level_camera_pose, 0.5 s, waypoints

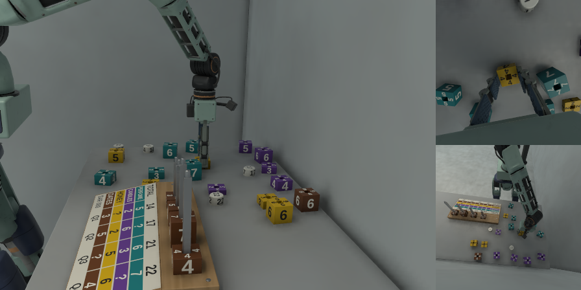R -32 367 1147, 0 100 0, 13 0 -99, 43. Base. Camera 1197, 1 27 96, 100 -4 0
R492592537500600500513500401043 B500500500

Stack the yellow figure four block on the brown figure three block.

R491567530500600500513500401032
